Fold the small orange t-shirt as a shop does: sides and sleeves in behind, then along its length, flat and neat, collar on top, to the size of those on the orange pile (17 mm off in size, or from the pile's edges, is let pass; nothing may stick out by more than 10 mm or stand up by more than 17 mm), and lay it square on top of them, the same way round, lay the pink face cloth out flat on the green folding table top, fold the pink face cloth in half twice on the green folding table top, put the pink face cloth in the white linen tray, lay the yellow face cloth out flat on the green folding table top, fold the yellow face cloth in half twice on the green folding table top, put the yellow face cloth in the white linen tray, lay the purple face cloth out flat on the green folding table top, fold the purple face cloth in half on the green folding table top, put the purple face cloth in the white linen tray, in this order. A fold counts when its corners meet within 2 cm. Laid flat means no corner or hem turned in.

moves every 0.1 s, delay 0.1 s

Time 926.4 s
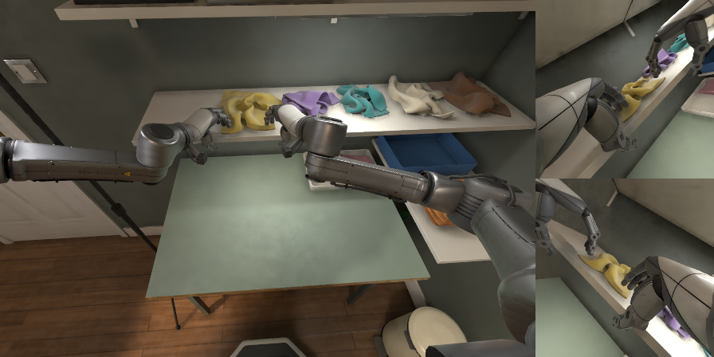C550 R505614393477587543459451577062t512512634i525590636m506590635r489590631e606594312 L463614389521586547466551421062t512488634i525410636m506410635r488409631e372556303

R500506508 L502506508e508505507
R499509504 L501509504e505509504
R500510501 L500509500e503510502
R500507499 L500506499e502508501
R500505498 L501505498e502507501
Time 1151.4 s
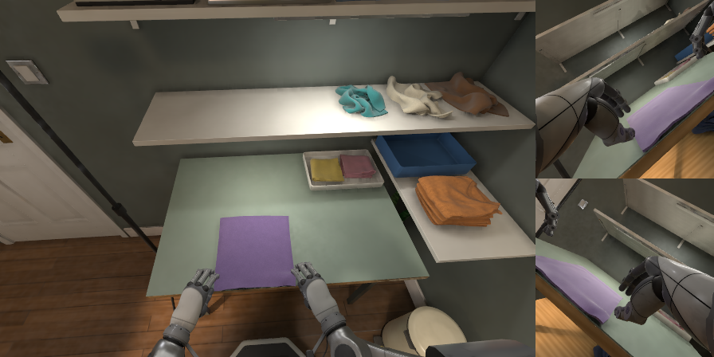C550 R522688309475574562473433569031t515527634i525575636m506574635r489575631e616629238 L456688304517575564482566428031t515473634i525426635m506426635r489425631e443633177

R494490525489506496500e488509502 L502491525489494503500
R494492525489506496500e486510507 L501492526489495502500
R494493525489505496500 L501493527488495502500
R494495527489505496500 L500495527488495502500
R494497528489505496500 L501497527489496502500
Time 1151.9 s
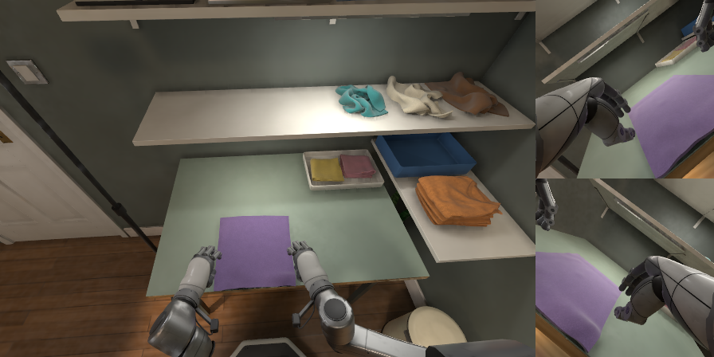C550 R520684322487588545477453585032t515527634i525575636m506574635r489575631e610633241 L457684318507588547488547413031t515473634i525426635m506426635r489425631e431639190

R495499528489505497500 L502499529489496502500e483513546
R495499530489505497500 L501500532488496502500
R495500532488506497500e483502538 L501500534487495501500
R495501533488506498500e482500541 L502501535487495500500e499508557
R495501534488506498500 L502502536488495500500e492504561
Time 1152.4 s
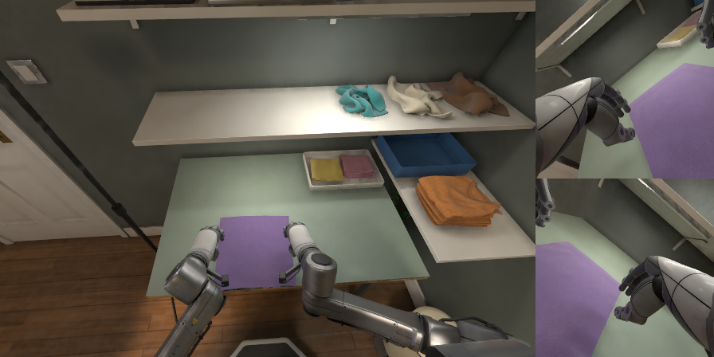C550 R518684336494596528482471594032t515527634i525575636m506574635r489575631e601636258 L457684332502596529494529404031t515473634i525426635m506426635r489425631e423646215

R495502534488505498500 L500502536488495501500e495501560
R494503533489505498500 L500503536488495500500e503498556
R496504532490505499500 L501504534490496500500e498494554
R497505531492505499500 L500505532492496500500e496491550
R497506528494504499500 L499506529493496500500e502491542
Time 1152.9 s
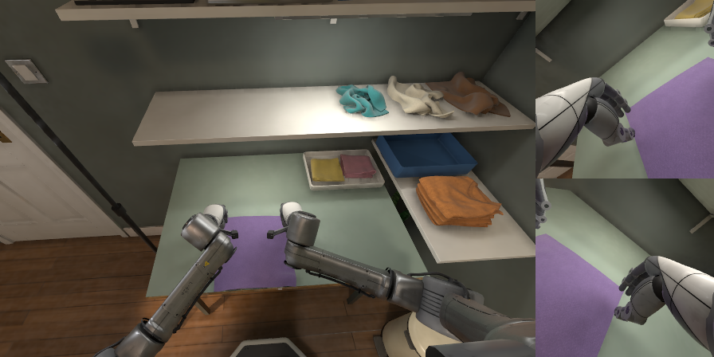C550 R515687355499600504493496600032t515527634i525575636m506574635r489575631e591634277 L458687353500600504504504400031t515473634i525426635m506426635r489425631e422646246

R498508525495503499500 L500508526495498500500e506492534
R498511521 L499511522498499500500e500492528
R499515517 L498515518e494491524
R499519512 L498519512e497494516
R500521507 L499521507e503498509
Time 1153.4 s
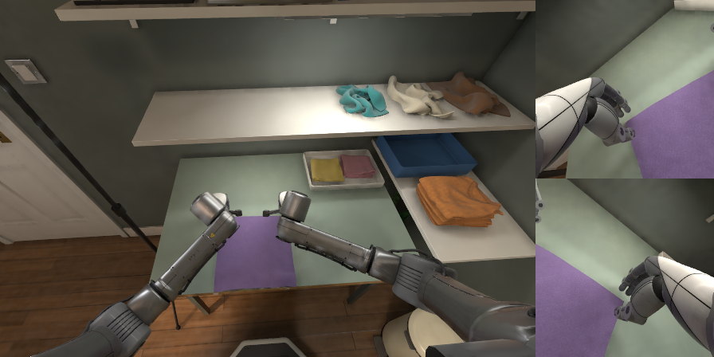C550 R514694368500600495497505600032t515527634i525575636m506574635r489575631e582632287 L457694366500600495508495400031t515473634i525426635m506426635r489425631e421641263

R500518502 L500518502
R500512499 L501513499
R501506499
L500501499500500500500
R500500499500500500500
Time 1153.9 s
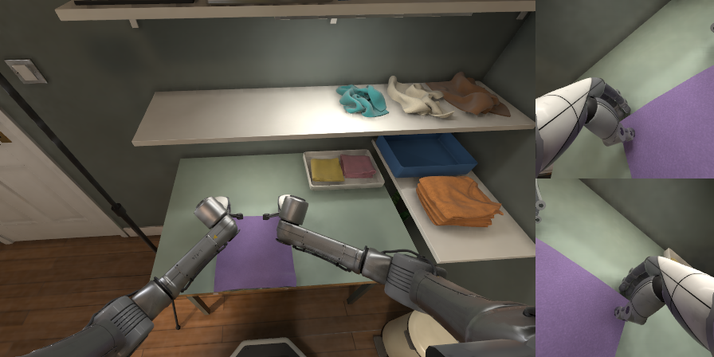C550 R514702370500600496497504600032t515527634i525575636m506574635r489575631e579633287 L457702368500600496508496400030t515473634i525426635m506426635r489425631e423641265

L500500499
Rt500502500i500498500m500499500r500499500 Lt500498500i500502500m500501500r500501500
R500501497t501505500i500495500m500496500r500496500 L500501497t501495500i500505500m500504500r500504500
R500502495i500494500m500496500r500496500 L500502496r500504500
R501502495t501506500i500493500m500495500r500496500 L501502495t501495500i500506500m500504500r500504500
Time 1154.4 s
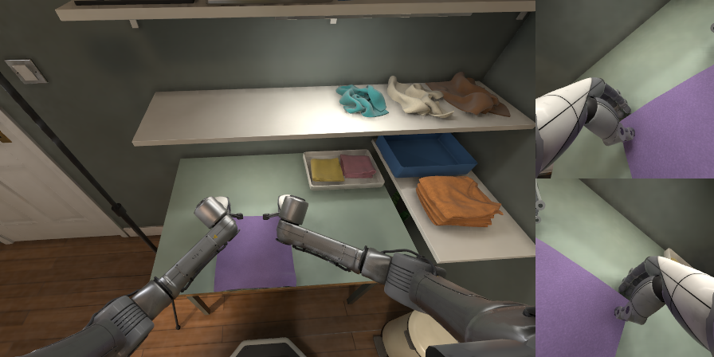C550 R514702370500600496497504600030t515527634i525574636m506573635r489574631e579633287 L457702368500600496508496400028t515472634i525427636m506428635r489427631e423641265

R500502495t501505500i500493499m500495500r500496500 L501502494t501495500i500506500m500504500r500504500
R500502494t501505500i500493499m500495500r500496500 L501502494t501495500i499506500m500504500r500504500
R500502494t501505500i500494500m500495500r500496500 L501502494t501495500i499508499m500504500r500504500
R500502494t501504500i500495500m500495500r500496500 L501502494t501495500i499509499m500505500r500504500
R499502494t501504500i500495500m500494500r500496500 L500502494t501495500i500509499m500506500r500504500
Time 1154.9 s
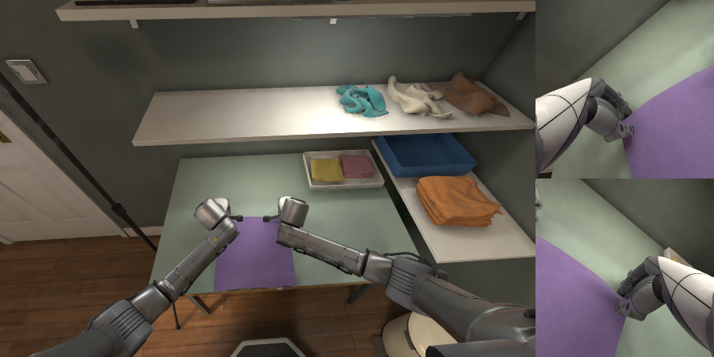C550 R514702368500600496497504600014t516535634i525564635m506566636r489567631e579633286 L458702367500600496508496400017t516465635i525431637m506432636r489433631e422642264

Rt501504500i500494499m500493499r500496500 L500502496t501495500i500508499m500505500r500505500
Rt501504500i500494500m500492499r500496500 Lt501496500i500507499m500506500r500505500
Rt501504500i499494500m500497499r500495500 L501502498t501495500i500507499m500506499r500505500
Rt500500499i499493499m500498498r500495500 Lt501495500i500506500m500506500r500505500
Rt500503499i499496499m500495498r500495500 Lt501494499i499506499m500506499r500505500
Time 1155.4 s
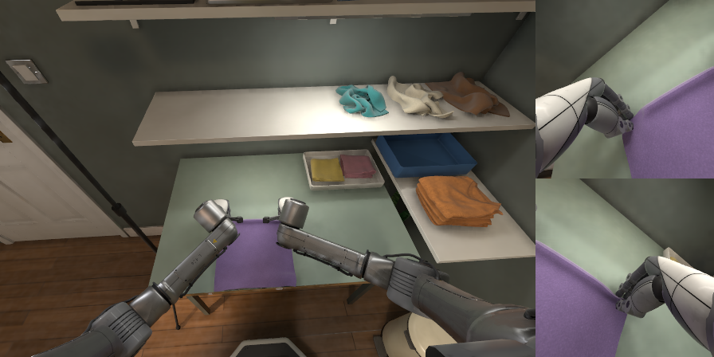C550 R514702368500600496497504600007t516538635i526559636m507563637r489561631e580634286 L458702366500600496508496400002t517460635i525441636m506440636r489440631e422642263

Rt501508498i499494498m500493498r500493500 Lt500499499i499506498m500506499r500505500
Rt501513497i498493497m500492498 Lt501494499i499503499m500502499r500505500
R501503497t501514496i498492496 Lt501490498i499504499m500501499
Rt501514496m499493497 Lt502485496i498506498m500502498
Rt501513496i498491497 Lt502484494i498507497m500504498
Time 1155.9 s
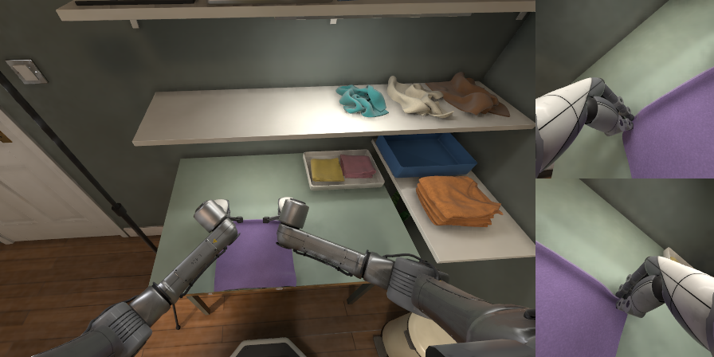C550 R514702368500600496497504600004t517540634i525557636m507562637r489552631e580634286 L458702365500600496508496400000t517458635i525446635m506445636r489448631e422642263

Rt501512496 Lt502485495
Rt501512496 Lt502486495
Rt501512496 Lt502486495
R501501500t501512496 L500500501t502486495
R501498502t501512496 L500497502t502486495
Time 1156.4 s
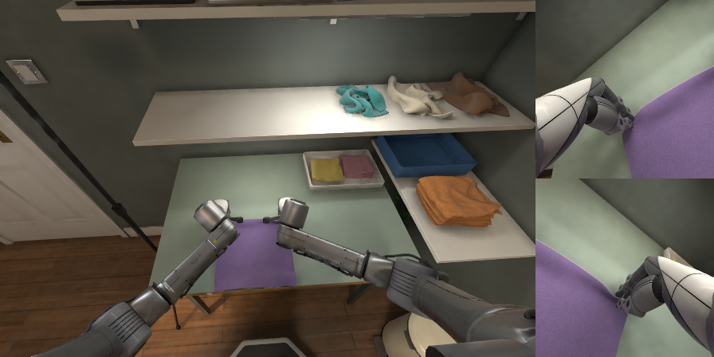C550 R514702368500600496497504600002t517541634i526557636m506562637r489552631e580634286 L458702365500600495508495400000t517456635i525448635m506446635r489449631e422642263

R501493504t501512496 L500492504t501486496
R501488505t501512496 L500487503t501487496
R500484502t501512496 L500484500t501488496
R500483496501499500500t501512496 L500484496502501500500t501488495
R500484492502498500500t501512496 L501485492503501500500t501488495i498508497
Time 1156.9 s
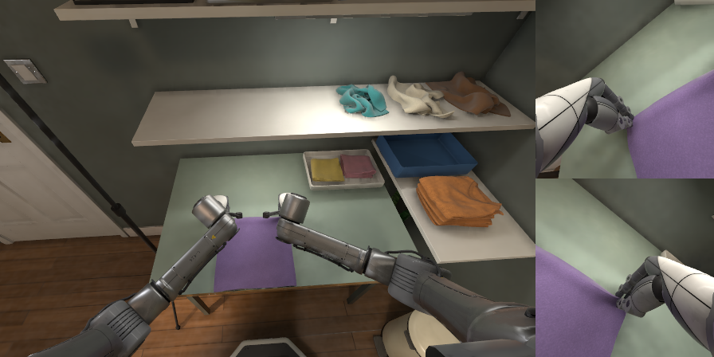C550 R514696369500600496497504600000t517541634i526557636m506557635r489552631e581633286 L458696366500600496508496400000t518454635i525446636m506447635r489449631e422641263

R500486489503497500500t501512496 L501485489503501500500t501488495
R501487488504497500500t501512496e512499495 L501487487503501500500t501493498i499504498m500500499r500496500
R501487488504498500500t501512496 L501488488504500500500t501492498
R500488488504498501500t501512496 L501488487504500500500t501491497m500501500
R500489487504498501500t501511496 L501489486504500501500t501491497i498505498e494502487
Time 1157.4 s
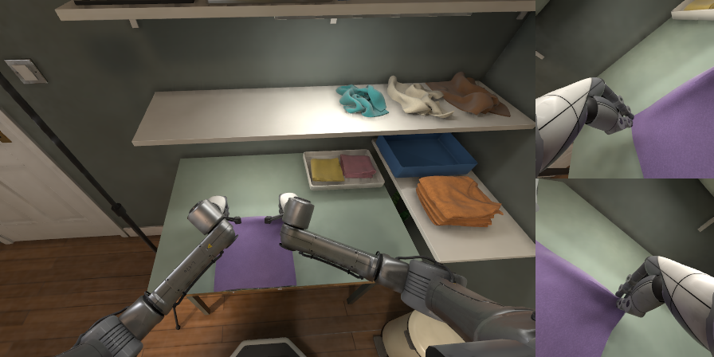C550 R514689364500600503493497600000t517541634i526557637m506557635r489552631e586633283 L458689361500600503507503400000t518454634i526445636m506446634r489445631e419643256

R500491487504498500500t501511496 L501491487504500501500t501492497
R500494490503499500500t501511497 L500493491504500500500t501493498
R500497494502500500500t501511497 L500497494t501494498i499505498m500501499
R500499498501500500500t501511497 L500499497t501493498
Rt501511496i497490496 Lt501494498
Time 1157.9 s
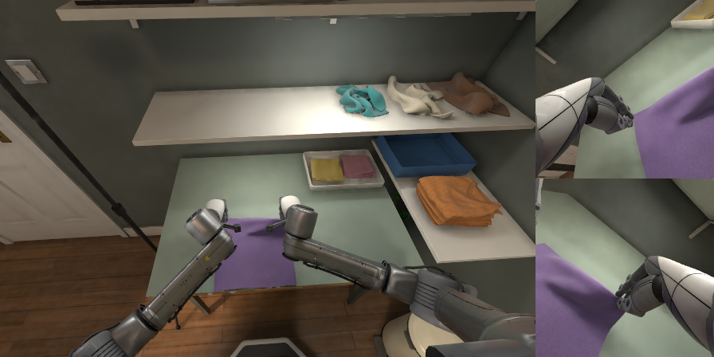C550 R514686359499600509491491599000t517542634i526558637m506557635r489552631e590634279 L458686356500600509507509401000t518454635i525444636m506447635r489445631e417644250

Rt501511496 Lt501493497
Rt501511496 Lt501493497
Rt501511496 Lt501491497i499506498
Rt501511497m500497499 Lt501488496i498507497m500502499
R500499498t501511497 L500499498t501489496
Rt501511496 Lt501491497i498506498
Rt501511496 Lt501490497
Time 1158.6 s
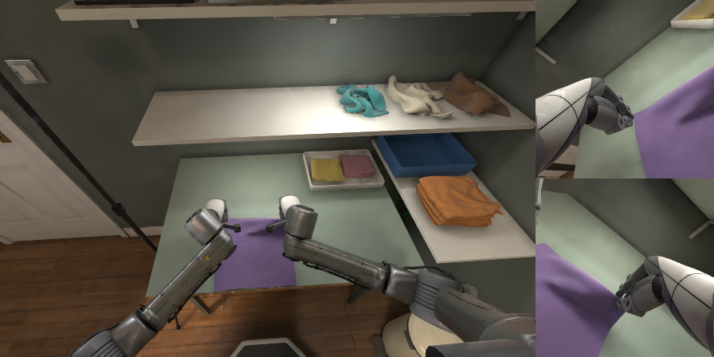C550 R514686359499600509490491599000t517542634i525558637m506558635r489552631e590634278 L458686356500600508507508401000t518453634i525444635m507446635r489445631e417644250

Rt501511496 L500499499t501491497
Rt501511496 Lt501493498i499506498m500501500
Rt501511496 Lt500494498i499505498
Rt501511496 Lt500495498m500501500
Rt501512496 Li499504499
Rt501512496
Rt501512496 Lt501493498i499505498
Rt501512496 Lt501494498
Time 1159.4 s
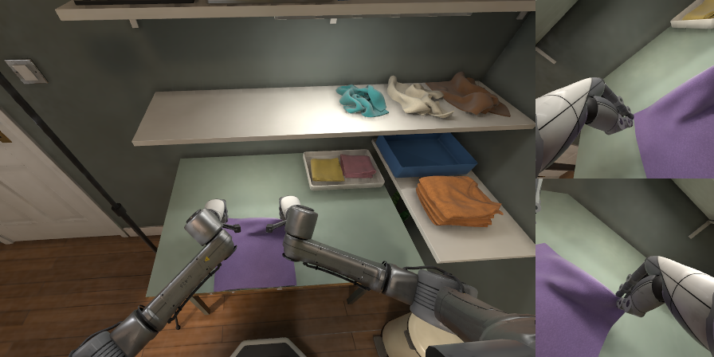C550 R514686359499600509490491599000t517542634i525558636m506557635r489552631e590634278 L458686356500600508507508401000t518454634i525444636m507446635r489445631e417644250

Rt501512496 Lt501494498
Rt501512496 Lt501493498
Rt501512496
Rt501512496
Rt501512496 Lt500494498
Rt501512496 Lt500495498i499504498
Rt501512496
Rt501512496 Lt501493498i498505499
Rt501512496 Lt501491497i498506498m500502499
Rt501512496 Lt501493498i498505498m500501499
Rt501512496 Lt500496499i499503499m500500499
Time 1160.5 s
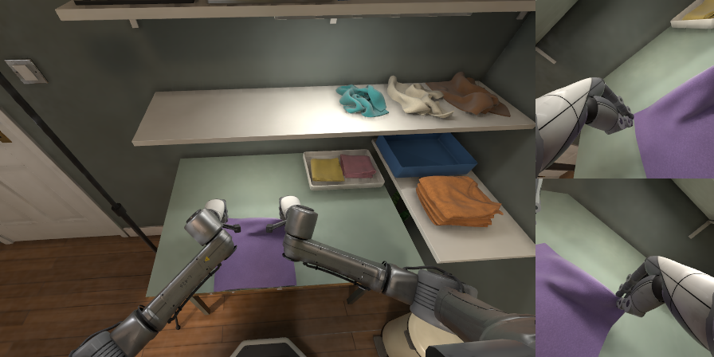C550 R514686359499600509490491599000t517542634i525558636m506557635r489552631e590634278 L458686356500600508507508401000t518454634i525444636m507446635r489445631e417644250

Rt501512496 Lt500495498i499504498
Rt501512496 Lt500494498i499505498m500501500
Rt501512496 Lt501493498
Rt501512496 Lt501491497i498507498m499502499
Rt501512496 Lt501493498i499506498
Rt501512496 Lt500495498i499505498m500501499
Rt501512496 Lt500495498m500501500
Rt501512496 Lt501494498
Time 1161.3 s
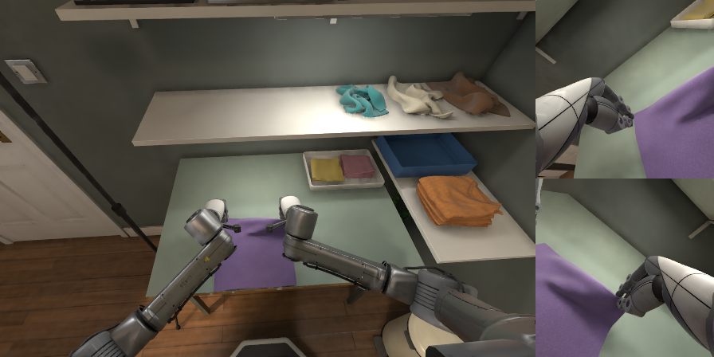C550 R514686359499600509490491599000t517542634i525558636m506557635r489552631e590634278 L458686356500600508507508401000t518454634i525444636m506446635r489445631e417644250

Rt501512496 Lt501491497i498506498m500502499
Rt501512496 Lt501492497
Rt501512496 Lt501493497m500501499
Rt501512496 Lt501493498i499506498
Rt501512496 Lt501491497i499507497
Rt501512496 L501500501499501500500t500495498i499503498m500498500r500497500
Rt501512496 L503501505497503500500t498507500i501491501m500490501r500490500
Rt501512496 L505504508496505500500t497518500i500482501m500481502r500487500
Rt501512496 L506506510495506500500t497520500i501485500m500485500r500484500
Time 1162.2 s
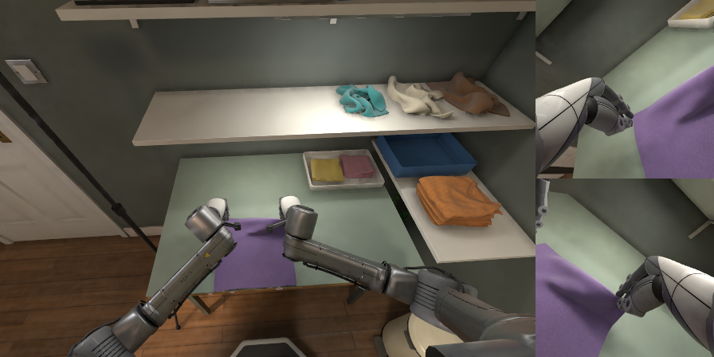C550 R514686359499600509490491599000t517542634i525558636m506557635r489552631e590634279 L459686358500600506504506400000t517456634i526439636m506440635r489438631e417644252

Rt501512496 L506507511495506500500t498514500i499489499m500489500
Rt501512496 L505508510495505500500r500493500
Rt501512496 L503508509497503500500m500497500
Rt501512496 L501508508498502500500
Rt501512496 L500510507
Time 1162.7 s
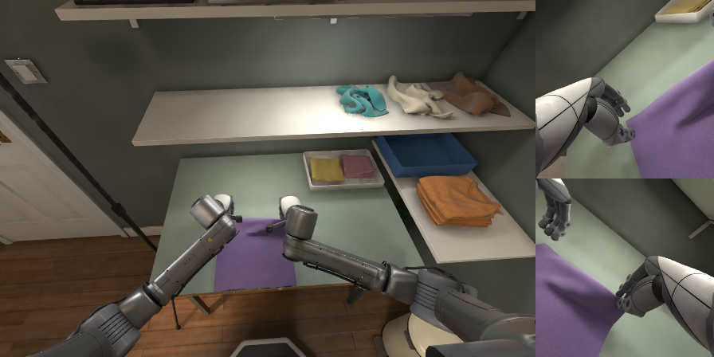C550 R514686359499600509490491599000t517542634i525558636m506557635r489552631e590634278 L462691363500600498495498400032t515474634i525425636m506425635r489424631e417641261

Rt501512496 L500511507
Rt501512496 L500512506
Rt501512496 L499512504
Rt501512496 L499512502
Rt501512496 L500511500
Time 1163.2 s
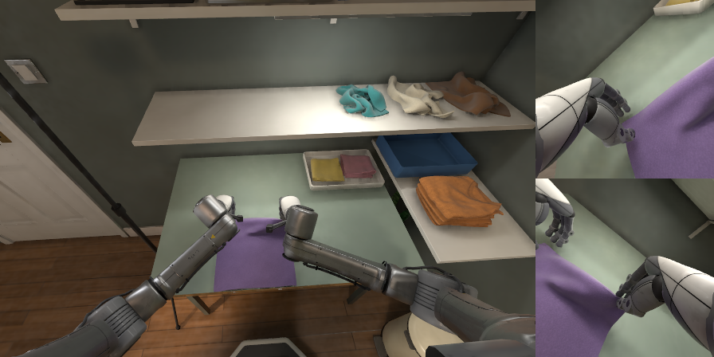C550 R514686359499600509490491599000t517542634i525558636m506557635r489552631e590634278 L461698367499600496494496400033t515474634i525424636m506425635r489424631e419640265

Rt501512496 L500508499
Rt501512496 L500506499
Rt501512496 L500503499
Rt501512496
Rt501512496
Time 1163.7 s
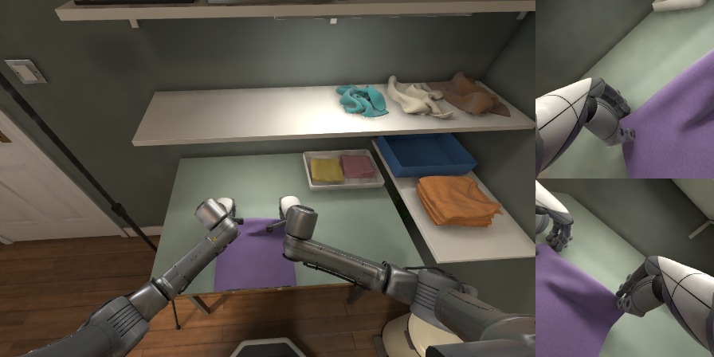C550 R514686359499600509490491599000t517542634i525558636m506557635r489552631e590634278 L462702367500600497494497400033t515474634i525424636m506425635r489424631e421641265

Rt501512496
Rt501512496 Lt500499500i500501500r500501500
Rt501512496 L500501498t501496500i500505500m500504500r500504500
Rt501512496 L500502496t501495500m500505500r500505500
Rt501512496 L500502495i500506500m500505500r500505500
Rt501512496 L500502494t501495500i500507499m500505500r500505500
Rt501512496 L500502494t501496500i500507499m500505500r500505500
Rt501512496 L500502494t501496500i500506500m500505500r500505500
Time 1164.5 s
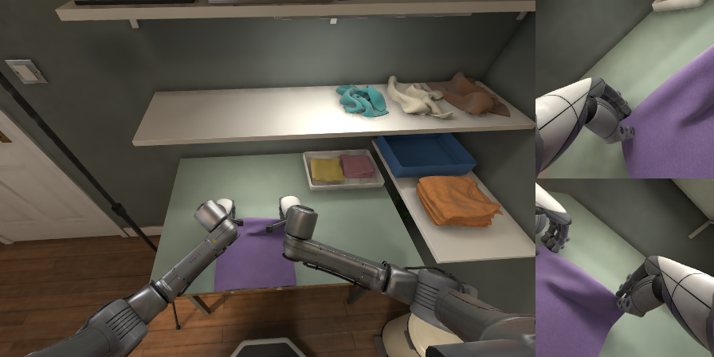C550 R514686359499600509490491599000t517542634i525558636m506557635r489552631e590634278 L461702366499600497494497400021t515468634i525431635m506431635r489432631e420641264

Rt501512496 L501502494t500497500i500504500m500505500r500505500
Rt501512496 L501502494t500498501i500505500m500505500r500505500
Rt501512496 L501502495t500498501i500507500m500505500r500505500
R501499499t501512496 Lt500497501m500506500r500505500
Rt501512496 Lt501496500i500507499m500506499r500505500
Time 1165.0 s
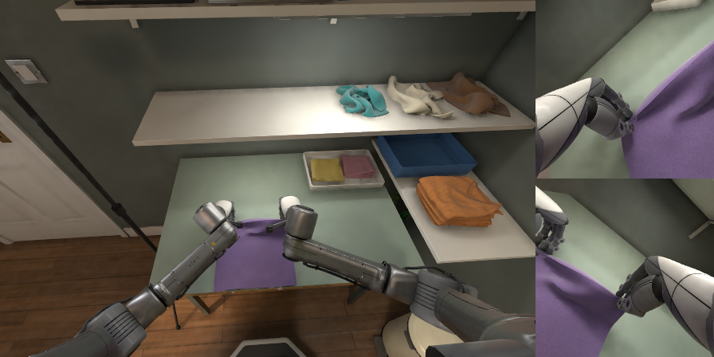C550 R514686359499600509490491599000t517542634i525558636m506557635r489552631e590634278 L461702364499600497494497400007t516462634i525438636m506439636r489440631e420641262

Rt501512496 Lt501495500i499508499m500506499r500505500
Rt501512496 Lt501495500m500505500r500505500
Rt501512496 Lt501494500i499506499m500505500r500505500
Rt501512496 Lt501496499i500503499m500502499
Rt501512496 Lt501490497i499507498m500504498
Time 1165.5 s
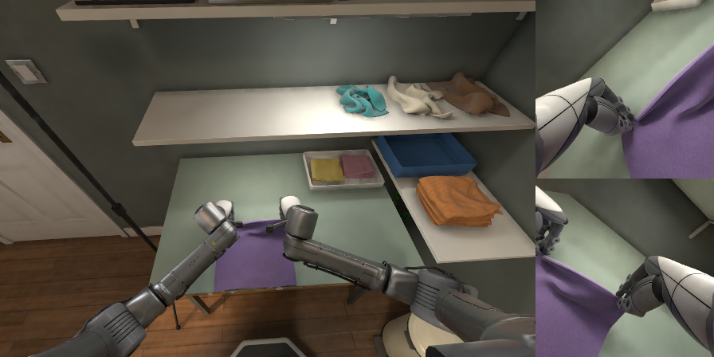C550 R515686359499600509490491599000t517542634i525558636m506557635r489552631e590634279 L461702364499600497494497400000t517461636i525444636m507444637r489447632e420641262

Rt501512496 Lt502485495i498509497m500506497
Rt501512496 Lt502483495i498509497
Rt501512496 Lt502483495
Rt501512496 L501500498t502483495
Rt501512496 L500497498t502483495
Rt501512496 L500492499t502484495m499507497
R500499499t501512496 L499487499t502486495
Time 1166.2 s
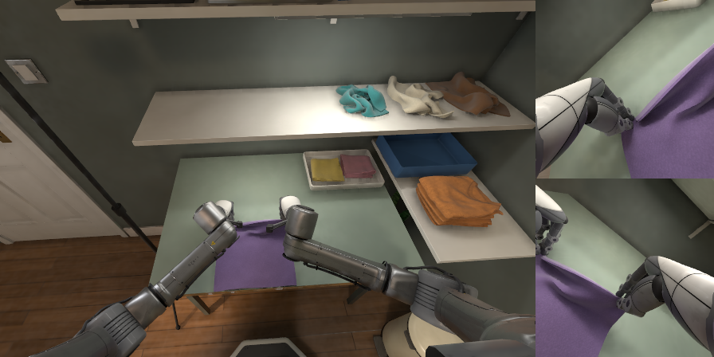C550 R515686359499600509490491599000t517542634i525558636m506557635r489552631e590634278 L461701364499600496494496400000t517457635i525450634m507443637r489448632e420641262

Rt501512496 L497485497501499500500t501487496
Rt501512496 L497485495501498499500t501487496e494499498
Rt501512496 L497486493501497500500t501488496
Rt501512496 L497487491502496500500t501487496i497508497
Rt501512496 L497487491502495500500t501487496m499504499
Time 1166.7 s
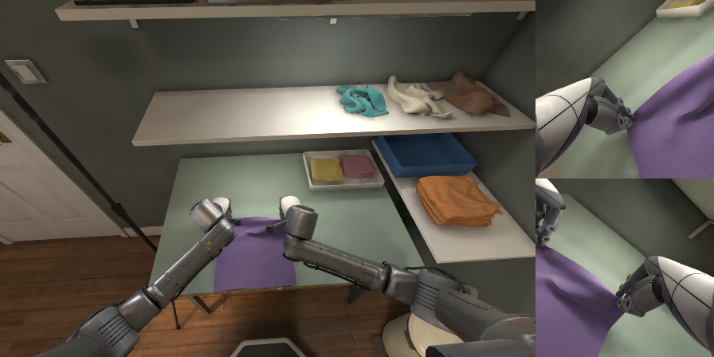C550 R515686359499600509490491599000t517542634i525558636m506557635r489552631e590634278 L460694362500600498497498400000t518455635i526447635m507447635r489448632e417642260

Rt501512496 L498487490503496500500t501488496
Rt501512496 L498487490504497500500t501487495m500504498
Rt501512496 L497487491505498501500t500499500i500498500m500497500r500496500
Rt501512496 L498490492505499501500
Rt501512496 L499493494504499500500m500498500
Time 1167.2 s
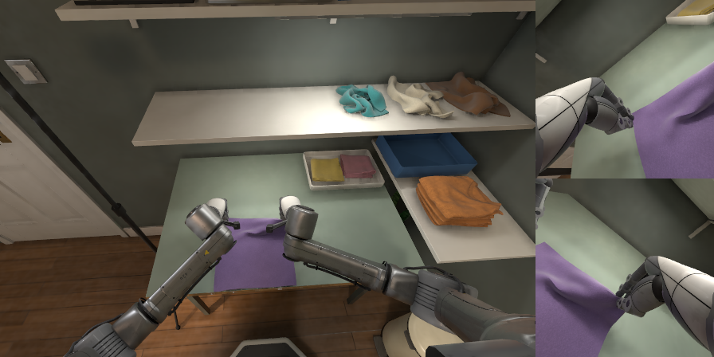C550 R515686359499600509490491599000t517542634i525558636m506557635r489552631e590634278 L458687357500600505504505400000t517456635i525447635m507447635r489448631e417643252

Rt501512496 L500496496
Rt501512496
Rt501512496 L500500499
Rt501512496
Rt501512496
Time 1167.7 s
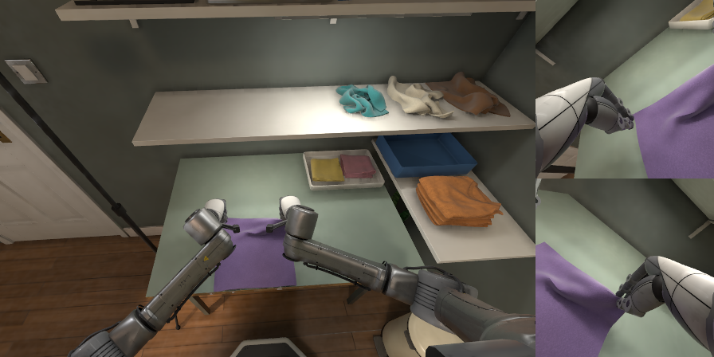C550 R515686359499600509490491599000t517542634i525558636m506557635r489552631e590634278 L458685356500600508505508400000t517457636i525447635m507445636r489445632e417644250

Rt501512496
Rt501512496
Rt501512496
Rt501512496
Rt501512496
Rt501512496
Rt501512496
Rt501512496
Rt501512496
Rt501512496
Rt501512496
Rt501512496
Rt501512496
Rt501512496
Rt501512496
Rt501512496
Rt501512496
Rt501512496
Rt501512496
Rt501512496
Rt501512496
Rt501512496
Rt501512496 L500499500m500499500
Rt501512496 L501500503t500503499i501492501m500494500r500494500
Rt501512496 L502501507499501500500t498512499i502483501m500486500r500484500
Rt501512496 L502502511497501500500t497517499i502477502m500485500r500480500
Rt501512496 L502503513496501500500i500483499m500485500r500487500
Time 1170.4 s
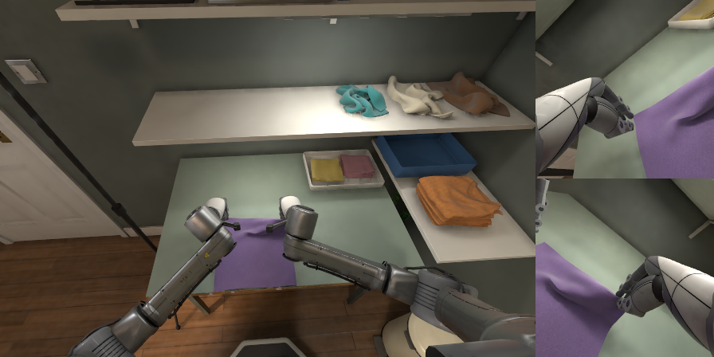C550 R515686359499600509490491599000t517542634i525558636m506557635r489552631e590634278 L459686358500600508504508400004t517461635i525441637m507439635r489438631e417644252

Rt501512496 L503504513496501500500i499491498r500493500
Rt501512496 L503505512496501500500m500495500
Rt501512496 L502506510496501500500
Rt501512496 L501506509496501500500
Rt501512496 L501507507496501499500
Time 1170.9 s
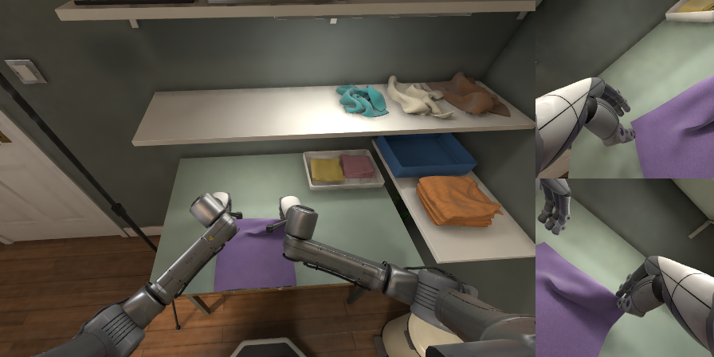C550 R515686359499600509490491599000t517542634i525558636m506557635r489552631e590634278 L460690365500600499502499400034t514475635i525424635m507424635r489423632e419642261

Rt501512496 L501507506495501499500
Rt501512496 L500509505494501500500
Rt501512496 L500511505493501500500e502493519
Rt501512496 L500512504494501500500e502493516
Rt501512496 L499511502496501500500
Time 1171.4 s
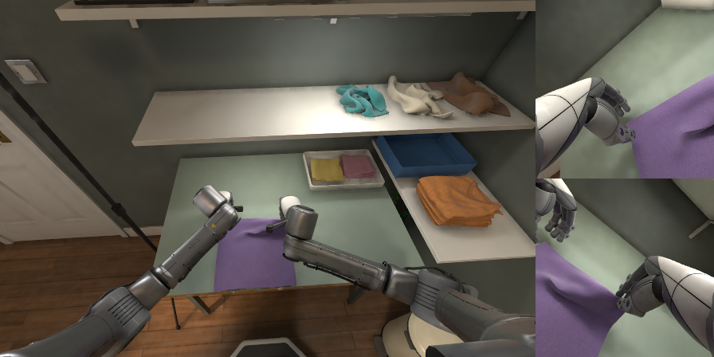C550 R515686359499600509490491599000t517542634i525558636m506557635r489552631e590634278 L460695368500599488500488401035t514475635i525424635m507424635r489423632e421639269

Rt501512496 L500510500498500500500
Rt501512496 L500509499
Rt501512496 L500506498
Rt501512496 L500504498
Rt501512496 L500502497
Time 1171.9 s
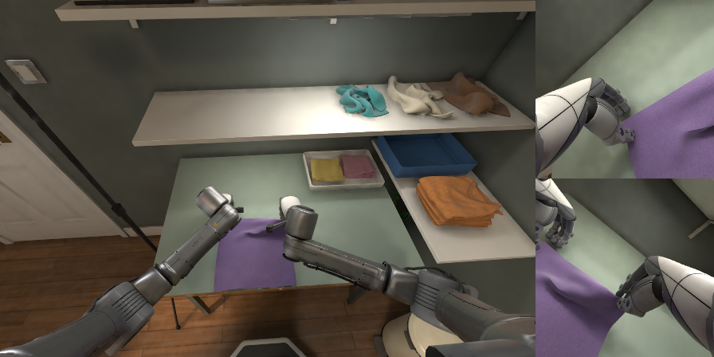C550 R515686359499600509490491599000t517542634i525558636m506557635r489552631e590634278 L460701368500599484500484401035t514475635i525424635m507424635r489423632e422638272

Rt501512496 L500500495
Rt501512496 L500499493
Rt501512496 L500499492
Rt501512496 L500499492
Rt501512496 L501499493
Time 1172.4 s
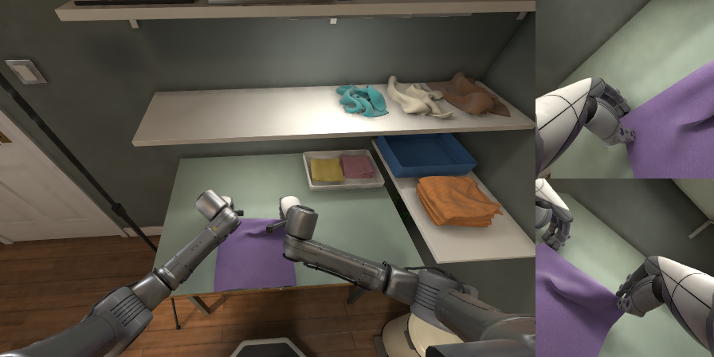C550 R515686359499600509490491599000t517542634i525558636m506557635r489552631e590634278 L460701366500599484500484401035t514475635i525424635m507424635r489423632e422639269

Rt501512496 L501498493
Rt501512496 L500498492
Rt501512496 L500498493
Rt501512496 L500498494
Rt501512496 L500499496
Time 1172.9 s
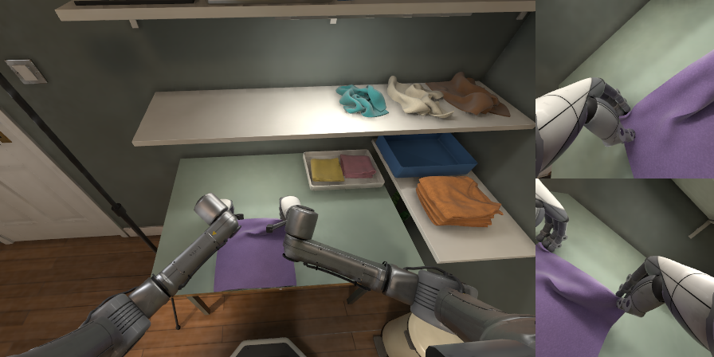C550 R515686359499600509490491599000t517542634i525558636m506557635r489552631e590634278 L461701363500599485500485401035t514475635i525424635m507424635r489423632e421640266

Rt501512496
Rt501512496 L500499499
Rt501512496
Rt501512496
Rt501512496
Rt501512496 Lt501496500m500502500r500503500
Rt501512496 L500500499502500500500t501493500i500504501m500505500r500506500
Rt501512496 L500501499504500500500t501493500m500505500
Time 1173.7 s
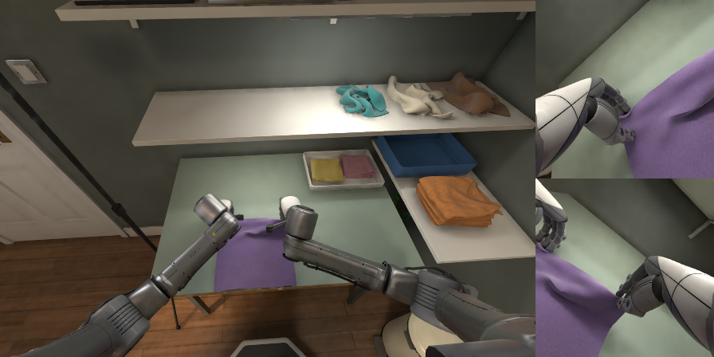C550 R515686359499600509490491599000t517542634i525558636m506557635r489552631e590634278 L461701362500599484500484401034t514474635i525423635m507424635r489424632e421640266

Rt501512496 L499502499505500500500t501494500i500505500m500505500r500506500
Rt501512496 L500502499505500500500t501495500i500507500m500505500r500506500
Rt501512496 L500501499505500500500t501495500i500507500m500505500r500506500
Rt501512496 L500500500504500500500t501495500i500507500m500505500r500506500
Rt501512496 Lt501495500i500508499m500505500r500506500
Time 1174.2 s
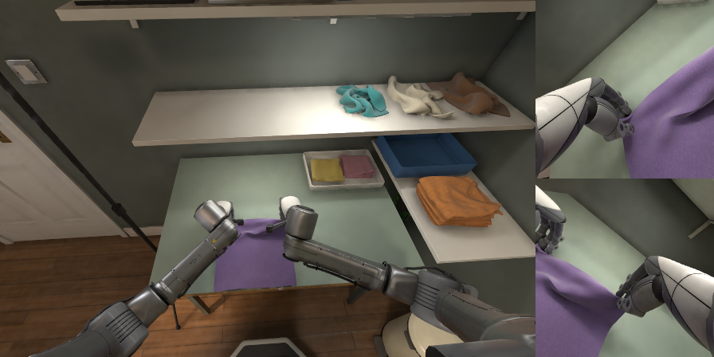C550 R515686359499600509490491599000t517542634i525558636m506557635r489552631e590634278 L461702362500600492500492400018t516465635i525430636m507432635r489433632e421642262

Rt501512496 L500500499t501495500i499508499m500505500r500506500
Rt501512496 Lt501495500i499507500m500506500r500506500
Rt501512496 Lt501494500i499507500m500506500r500506500
Rt501512496 Lt501493499i500508499m500506499r500506500
Rt501512496 Lt501492499i500510498m500507499r500506499
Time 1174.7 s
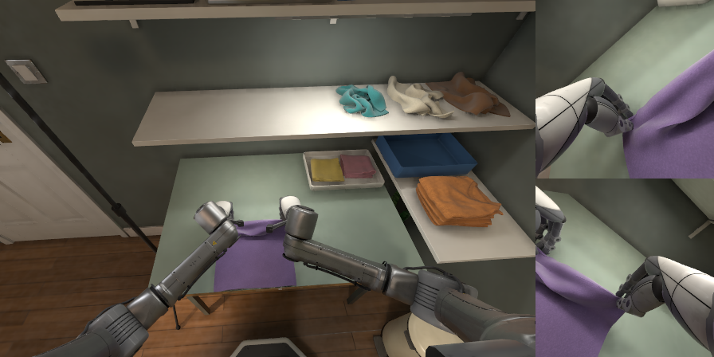C550 R515686359499600509490491599000t517542634i525558636m506557635r489552631e590634278 L461702363500600494500494400004t517459635i525439637m507440636r489442632e421642262

Rt501512496 Lt501495499m500507499
Rt501512496 Lt501496499i499504499m500508499
Rt501512496 Lt501490497i498506498m499504498
Rt501512496 Lt502485496i497509497m499505497
Rt501512496 Lt502481494i497511496m499506496
Rt501512496 Lt502481494
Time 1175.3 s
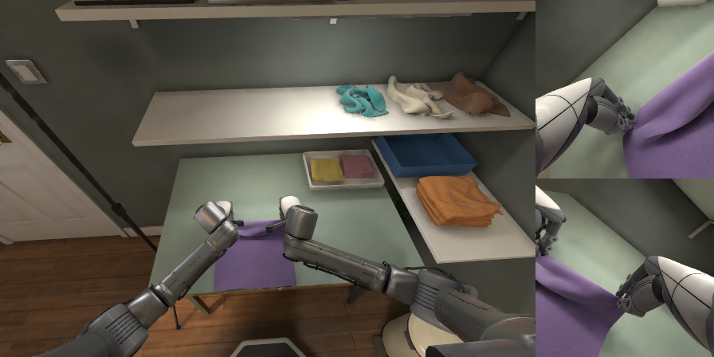C550 R514686359499600509490491599000t517542634i525558636m506557635r489552631e590634278 L461702363500600494500494400000t517459636i526444636m507443637r489449631e421642262

Rt501512496 Lt502481494
R500500501t501512496 L498499500501500500500t502482494
R500502504499500500500t501512496 L497497501t502482494
R499505508498501500500t501512496 L495495503t502482494
R499506511498501500500t501512496 L493493506501499500500t502482494
R499507511497501500500t501512496 L493492507t502482494
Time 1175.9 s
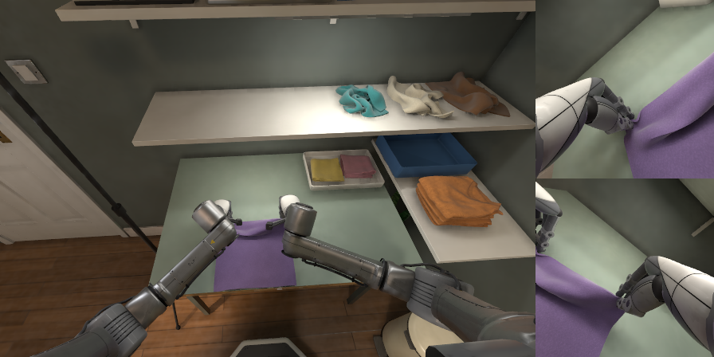C550 R514687361499600507491493599000t517542634i525558636m506557635r489552631e589634280 L459701364500600495500495400000t517458636i527444636m507444636r489449631e420642262

R499507511497501500500t501512496 L494492507501499500500t502482494
R499508512497501500500t501512496 L494493506t502482494
R500510513497501499500t501512496 L494494506500499500500t502482494
R500510511497501499500t501512496 L495494506500499500500t502482494
R500507509498501500500t501512496e493496512 L496494505500499500500t502482494
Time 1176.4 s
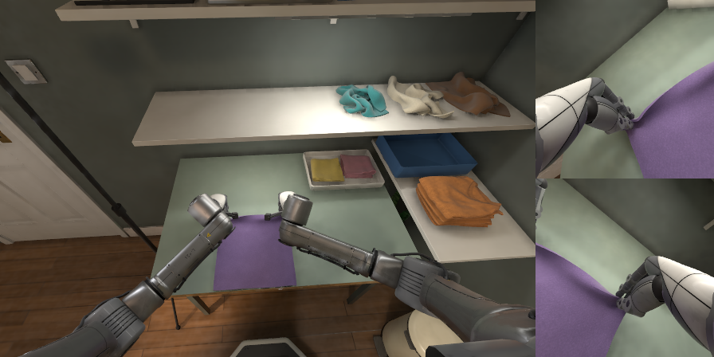C550 R514693368500600500493500600000t517542634i525558636m506557635r489552631e584633285 L456697368500600496502496400000t517458636i527444636m507444636r489449631e419640264

Rt501512496 L497492501501499500500t502482494
R501497497t501512496 L498490497502499500500t502482494
R500491491501499500500t501512496 L499488492502499501500t502482494
R500488488502499500500t501512496 L500487488503499501500t502482494e495501492
R500489487503499500500t501512496 L501487487503499500500t502482494
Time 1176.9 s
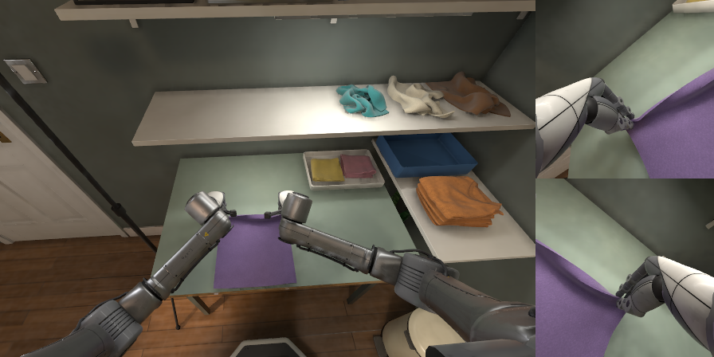C550 R514692368500600500493500600000t517542634i525558636m506557635r489552631e584632287 L455692367500600499504499400000t517458636i527444636m507444636r489449631e418641263

R500490488503499500500t501512496 L501488488503499500500t502482494
R501490488503499500500t501512496 L501490488504500500500t502482494
R501491488503499500500t501512496 L501490488504500500500t502482494
R500492488503499501500t501512496 L501491488504500500500t502482494
R500493489504499501500t501512496 L500492489504500500500t502482494
